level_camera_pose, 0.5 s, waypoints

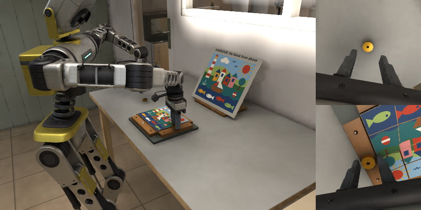R 51 550 984, 0 100 0, -33 0 94, 35. L -105 527 1353, 0 100 0, -47 0 -88, 46. Base. Camera 601, -2 42 91, 100 5 0
R513638496500600500467500594035 L474632588500600500453500412046 B500500500

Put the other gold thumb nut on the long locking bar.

R513638496500600500440500580015
